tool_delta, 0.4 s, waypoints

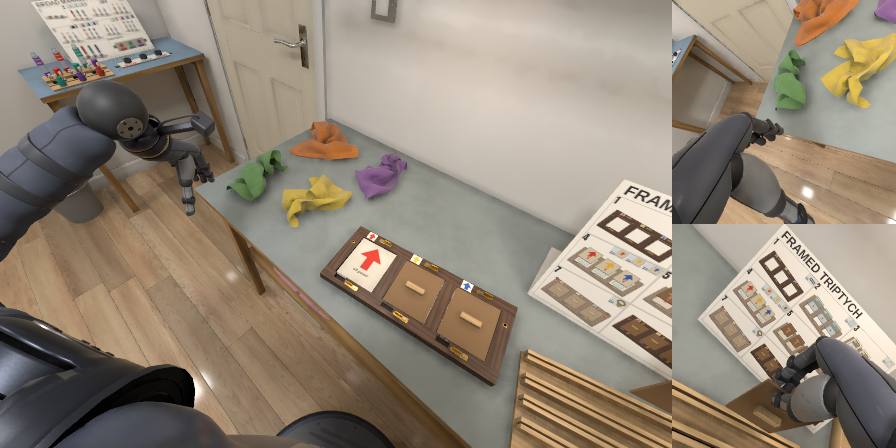R 540 431 85, 6 99 8, 50 -10 86, 0, tips 15 40 124, 23 54 126, 6 54 126, -10 42 56, -22 41 51. L -280 384 423, 1 99 -15, 6 -15 -99, 96, tips 15 12 123, 21 -106 124, 4 -106 125, -13 -107 122, -28 -104 102. Base. Camera 611, 0 75 66, 100 0 0

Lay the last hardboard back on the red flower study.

R646524506514496502500t502514494i498492497m500492497r500500500l501499501 L500499500500500500500 B500500500
